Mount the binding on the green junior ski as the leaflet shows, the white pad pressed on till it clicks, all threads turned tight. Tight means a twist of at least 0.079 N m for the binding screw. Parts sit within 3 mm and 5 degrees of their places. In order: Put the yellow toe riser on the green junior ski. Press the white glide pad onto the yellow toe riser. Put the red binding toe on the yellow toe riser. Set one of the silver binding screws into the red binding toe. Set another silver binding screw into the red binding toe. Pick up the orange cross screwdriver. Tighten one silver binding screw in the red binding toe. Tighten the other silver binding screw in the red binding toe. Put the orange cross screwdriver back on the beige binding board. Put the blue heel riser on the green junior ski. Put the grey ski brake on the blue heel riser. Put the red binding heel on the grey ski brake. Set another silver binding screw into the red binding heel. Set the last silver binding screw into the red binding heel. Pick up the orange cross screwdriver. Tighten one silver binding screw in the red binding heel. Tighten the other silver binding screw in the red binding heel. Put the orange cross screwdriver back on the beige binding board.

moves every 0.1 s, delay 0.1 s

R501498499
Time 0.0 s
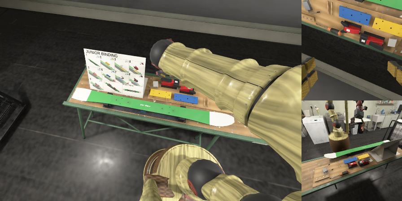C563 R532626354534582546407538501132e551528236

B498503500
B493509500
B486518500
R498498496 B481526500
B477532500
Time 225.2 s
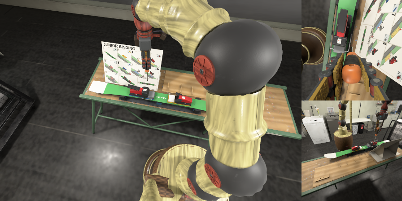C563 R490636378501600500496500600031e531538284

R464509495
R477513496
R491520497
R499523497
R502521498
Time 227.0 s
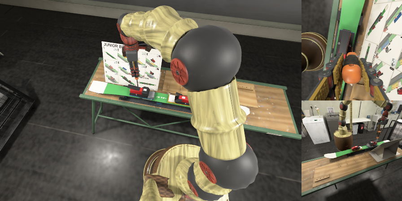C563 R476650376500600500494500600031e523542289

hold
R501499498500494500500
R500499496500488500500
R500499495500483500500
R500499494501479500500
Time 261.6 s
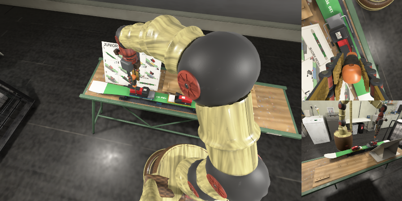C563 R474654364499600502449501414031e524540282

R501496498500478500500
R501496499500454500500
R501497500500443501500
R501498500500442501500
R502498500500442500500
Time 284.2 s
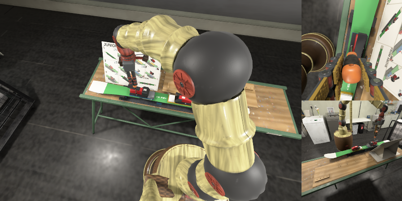C563 R473655364502600500486500599031e523540283

R502498498500445500500
R502500498500466500500
R501502499500491501500
R501501499500522500500
R500500499500546500500
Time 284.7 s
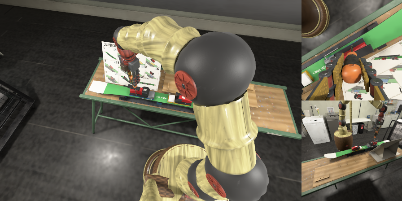C563 R474655364501600502424500565031e523540282

R500500499500556500500
R501500500500558500500
R501500500500559500500
R502500500500559500500
R502500499501559500500
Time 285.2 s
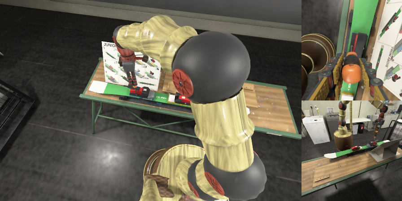C563 R473655364502600500498500600031e522541284

R502500499501559500500
R502500499500559500500
R502500499500559500500
R502500499500559500500
R502500499500559500500
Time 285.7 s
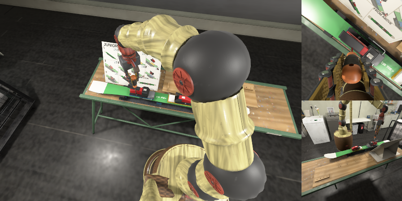C563 R474655365500600499592501539031e523541284

R502500498500559500500
R502500498500556500500
R502500498500536500500
R501500498500515500500
hold
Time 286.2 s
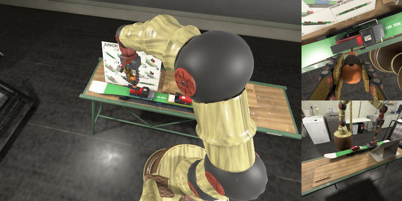C563 R474655365499600499587501451031e523540283

hold
R502496499500499500500
R502491498500495501500
R501484497500490500500
R501478496500485500500
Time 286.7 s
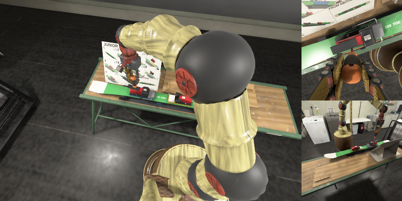C563 R474655364498600499587501452031e524540282

R502476496500480500500
R505474497500479500500
R514475500500484500500
R523478502500489500500
R530480505500492500500
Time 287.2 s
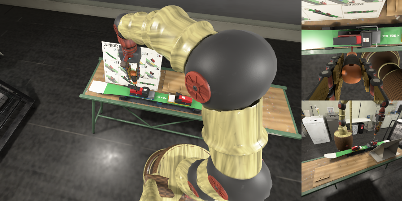C563 R477643364499600499598501482031e527537279

R535482505500492500500
R542483506500490500500
R548484507500489499500
R552486508500489499500
R554488509501488499500
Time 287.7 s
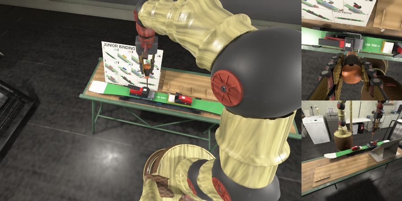C563 R496634367498600499600502499031e535534275

R555490509501488499500
R555492509500488499500
R555494509500488499500
R555496509500488499500
R555497509501488499500
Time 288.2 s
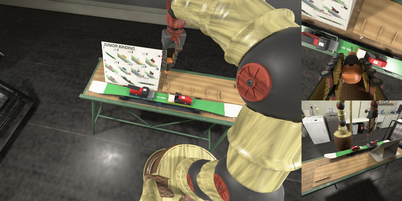C563 R522630372499600499598502519031e543532274

R555497509501488500500
R555498509501488499500
R555500509500488499500
R555502509500488499500
R556502510501488499500
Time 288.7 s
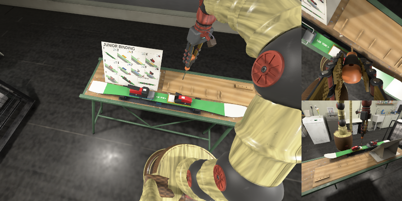C563 R554630378499600499590502543031e550533277

R556503509501488499500
R555504509501488499500
R555506509500488499500
R555507509500488499500
R554508509501488499500
